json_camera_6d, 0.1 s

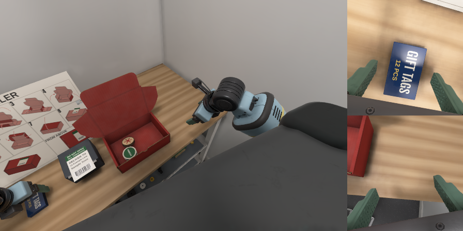R 89 -12 592, -29 22 93, 54 -77 35, 89. L -497 291 509, -17 45 88, 75 -51 41, 87. Base. Head -25 52. Camera 614, 0 -62 -79
{"right": {"position": [0.089, -0.012, 0.592], "rotation": [-0.790, -0.603, -0.107, 0.539, -0.768, 0.347], "gripper": 0.089}, "left": {"position": [-0.497, 0.291, 0.509], "rotation": [-0.635, -0.730, 0.254, 0.755, -0.515, 0.407], "gripper": 0.087}, "base": [0.000, 0.000, 0.000], "head": [-0.438, 0.906]}

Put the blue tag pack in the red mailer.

{"right": {"position": [0.089, -0.012, 0.592], "rotation": [-0.790, -0.603, -0.107, 0.539, -0.768, 0.347], "gripper": 0.090}, "left": {"position": [-0.498, 0.298, 0.521], "rotation": [-0.634, -0.731, 0.253, 0.755, -0.514, 0.407], "gripper": 0.087}, "base": [0.000, 0.000, 0.000], "head": [-0.436, 0.906]}
